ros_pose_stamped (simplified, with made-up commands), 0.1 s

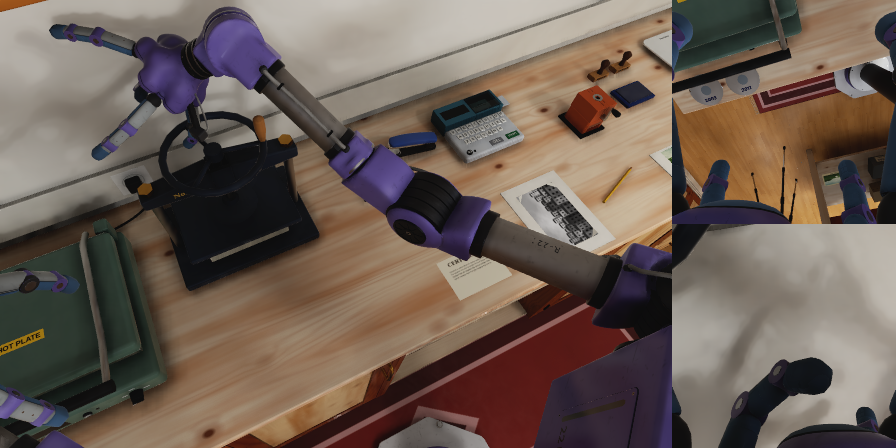R 975 -231 399, 80 31 -52, 49 17 86, 195, tips 0 -139 160, 140 0 161, 0 140 161, 26 0 113. L 767 205 447, 2 -8 -100, -12 -99 8, 195, tips 0 110 179, 110 0 179, 0 -110 179, -110 0 179. Camera 348 125 979, 24 -45 -86, -88 -47 0
right_pose: {position: {x: 0.9754, y: -0.2307, z: 0.3991}, orientation: {x: 0.500, y: 0.713, z: 0.408, w: 0.275}}
right_gripper: {position: 0.1954}
right_thumb: {thumb_x: 0.0000, thumb_y: -0.1394, thumb_z: 0.1597}
right_index: {index_x: 0.1399, index_y: 0.0000, index_z: 0.1608}
right_middle: {middle_x: 0.0000, middle_y: 0.1397, middle_z: 0.1607}
right_ring: {ring_x: 0.0257, ring_y: 0.0000, ring_z: 0.1134}
left_pose: {position: {x: 0.7667, y: 0.2055, z: 0.4469}, orientation: {x: 0.997, y: -0.060, z: 0.012, w: 0.042}}
left_gripper: {position: 0.1954}
left_thumb: {thumb_x: 0.0000, thumb_y: 0.1098, thumb_z: 0.1788}
left_index: {index_x: 0.1099, index_y: 0.0000, index_z: 0.1788}
left_middle: {middle_x: 0.0000, middle_y: -0.1099, middle_z: 0.1788}
left_ring: {ring_x: -0.1099, ring_y: 0.0000, ring_z: 0.1788}

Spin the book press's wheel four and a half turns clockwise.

right_pose: {position: {x: 0.9553, y: -0.2739, z: 0.3971}, orientation: {x: 0.494, y: 0.719, z: 0.403, w: 0.278}}
right_thumb: {thumb_x: 0.0000, thumb_y: -0.1414, thumb_z: 0.1587}
right_index: {index_x: 0.1401, index_y: 0.0000, index_z: 0.1606}
right_middle: {middle_x: -0.0003, middle_y: 0.1402, middle_z: 0.1611}
right_ring: {ring_x: 0.0255, ring_y: 0.0000, ring_z: 0.1135}
left_pose: {position: {x: 0.7672, y: 0.2030, z: 0.4469}, orientation: {x: 0.997, y: -0.060, z: 0.011, w: 0.041}}
